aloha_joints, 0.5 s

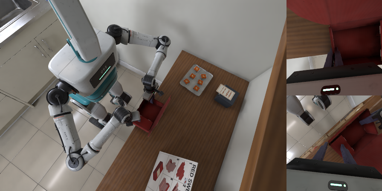R joints 65 40 -63 124 -105 96 -54, 393 -101 849, 13 20 -97, 74 63 23, 56. L joints 76 33 -85 116 -113 91 -98, 424 100 796, 21 0 -98, 0 -100 0, 6. Torso joints 278. Base. Camera 517 -281 1785, -16 36 -92, 87 50 4
[1.330, 0.580, -1.487, 2.032, -1.978, 1.589, -1.714, 0.05, 1.137, 0.697, -1.094, 2.160, -1.833, 1.677, -0.948, 0.44, 0.278, 0.000, 0.000, 0.000]

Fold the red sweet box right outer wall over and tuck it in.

[1.329, 0.580, -1.488, 2.034, -1.979, 1.585, -1.717, 0.05, 1.143, 0.867, -1.005, 2.242, -1.707, 1.696, -1.011, 0.44, 0.277, 0.000, 0.000, 0.000]
